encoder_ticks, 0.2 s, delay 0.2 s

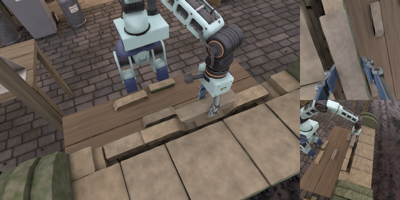R joints 10 46 29 71 -22 68 -70, 632 76 347, 1 1 -100, -100 0 -1, 59. Torso joints 425. Base. Camera 918 -203 919, -57 13 -81, 36 93 -10
2159,2572,2383,2860,1796,2816,1256,59,425,0,0,2048

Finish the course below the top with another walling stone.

2159,2576,2381,2873,1793,2799,1260,45,425,0,0,2048
